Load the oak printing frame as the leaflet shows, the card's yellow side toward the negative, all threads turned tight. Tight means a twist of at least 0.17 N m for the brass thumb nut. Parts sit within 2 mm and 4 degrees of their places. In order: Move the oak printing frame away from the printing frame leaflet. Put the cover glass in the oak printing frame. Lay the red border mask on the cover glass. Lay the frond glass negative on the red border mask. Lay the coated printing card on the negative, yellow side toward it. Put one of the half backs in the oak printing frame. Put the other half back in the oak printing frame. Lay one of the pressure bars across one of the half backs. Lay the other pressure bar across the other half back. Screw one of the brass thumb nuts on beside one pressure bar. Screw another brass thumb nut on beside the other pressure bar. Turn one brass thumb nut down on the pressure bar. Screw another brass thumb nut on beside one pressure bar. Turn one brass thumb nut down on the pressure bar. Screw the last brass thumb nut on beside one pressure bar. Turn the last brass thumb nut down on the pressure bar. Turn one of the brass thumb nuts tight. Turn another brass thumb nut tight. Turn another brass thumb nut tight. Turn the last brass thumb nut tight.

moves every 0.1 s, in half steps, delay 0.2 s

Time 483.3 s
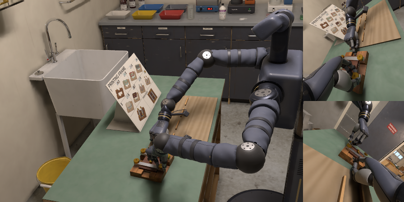C530 R492743557487594468463466414000t533578594i529610621m505540564r490537559l478538554e557666636 L492728512500600500527500404014t521468624i524437625m504441624r490459558l479460552e561668445

Lt490475490i498515494m502509496r499499499
L498502501501496498500t495486496i499509498m501505498r500499500
L499502502501486498500t500499500i500501500m499501500r501500500l500501500
L498502501500466500500t500501499i499498500m499500499
L498502501498444499500t500502500i499497500m499498500r500501500
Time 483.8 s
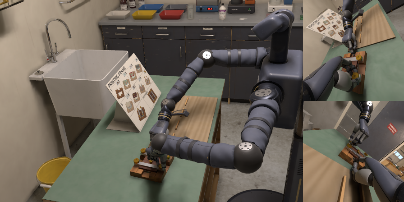C530 R492743557487594468464466414000t533578594i528610621m505540564r490537559l478538554e557666636 L492728512500600500524500403015t521468624i524437625m505439625r490458556l478458551e560669445

L498500499500428500500t500502500i500496500m500497500
L498502501500424500500t499504500i500496500m500495500r500501502l501500501
L498504501500426500500t497503500i500498500m501495500r500500504l501501505
Ri497475506 L496504501500436500500t496502500m502496500r500501503
L494502500500462500500t496501501r499501506l500501503
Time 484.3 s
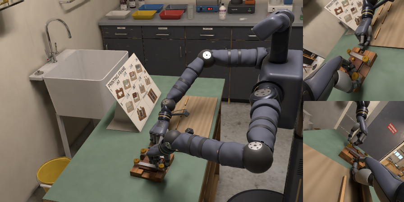C530 R492743557487594468464466413000t533578594i528610621m505540564r490537559l478538554e557666636 L493728512500600500569500428024t521472624i524432626m504435625r491459557l478459551e567667443

Lt497501500l500500502
Ri497474506 Lr500500504
Ll500500502
Lr500500502
R501530502i497474505 Ll500500502
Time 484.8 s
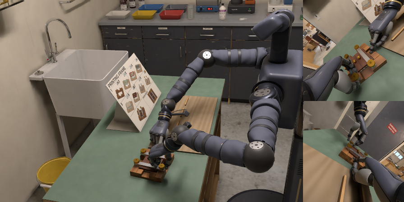C530 R492743557487594468463466413000t533578594i529611621m505540564r490537559l478538554e557666636 L493728512500600500587500451028t515475624i524432626m506431625r490460565l478460557e568666442

hold
Ll501500501
Ri497474505 L496502499500500500500t500496500i500506500m501505501
Lm501509501
L496504501t500496500i500506500m500505500
Lt500496500i500501499m500501499
Lt500498499i500503499m500504498
Lt501483495i499509497m499510496r500499498l500500498
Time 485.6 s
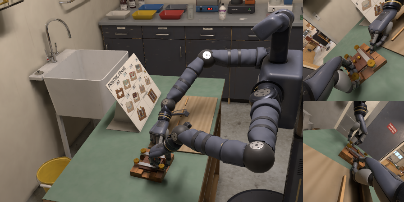C530 R492743557487594468463466414000t533578594i529610621m505540564r490537559l478538554e557666636 L493728512500600500587500451021t515472624i524436626m507437626r490460566l479461560e568666442

Lt503472489i498516495m499516493r500500497
Lt503468487i497517494m499517493r500500497l501500497
L498502499500510500500t502473490i497514495m499514494r500500497
L498502499500536500500t502473489r500500497l501499498
L496504499501560498500t503471488i497516494m500516493r500500497l500500498
L496504499501572498500t502470486i497517493m501516492r500500497l500500498
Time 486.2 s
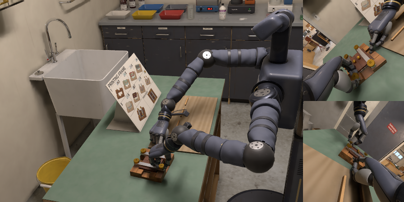C530 R492743557487594468463466414000t533578594i529610621m505540564r490537559l478538554e557666636 L493728512500600500586500449016t516469624i524438625m506438625r490460563l479461556e568666442

Ri496474505 L496504501500576500500t498474489i497516494m501514493r500500497l500500498
L496502501500580500500t495478492i497513496m500512495r500499497l500499498
L498502501502570501500t494474489i497516494m499513494l500499498
Ri496474506 L499502502502538501500t493473488i498518493m499512495r500499498l500499498
L499502502500512500500t491474489i498517494m500510496r500499499
